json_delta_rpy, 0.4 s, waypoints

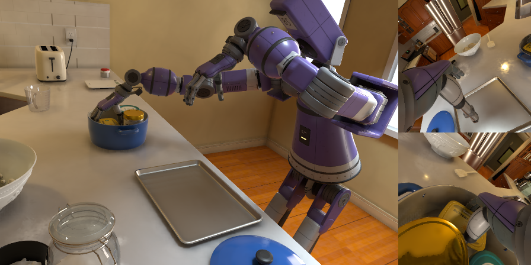R 660 -466 69, 0 0 -100, 100 2 0, 83, tips 16 -2 125, 20 98 125, 4 95 126, -13 97 122. L 486 -25 319, 1 -5 -100, -100 -2 -1, 96, tips 15 12 123, 21 -106 124, 4 -106 125, -13 -107 122. Camera 955 746 588, -48 -79 -39, -87 47 11

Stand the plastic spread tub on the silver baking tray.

{"right": {"position": {"x": 1.0, "y": 0.8, "z": 61.0}, "rotation": {"roll": -0.1, "pitch": -0.3, "yaw": 0.0}, "grip": 0.71, "thumb": {"thumb_x": -1.0, "thumb_y": 37.0, "thumb_z": -2.0}, "index": {"index_x": -0.4, "index_y": -22.7, "index_z": 1.5}, "middle": {"middle_x": 0.2, "middle_y": -7.9, "middle_z": 0.1}, "ring": {"ring_x": 0.4, "ring_y": -5.5, "ring_z": 0.8}}, "left": {"position": {"x": 10.1, "y": 69.0, "z": -32.3}, "rotation": {"roll": -14.9, "pitch": -2.2, "yaw": 4.8}}}
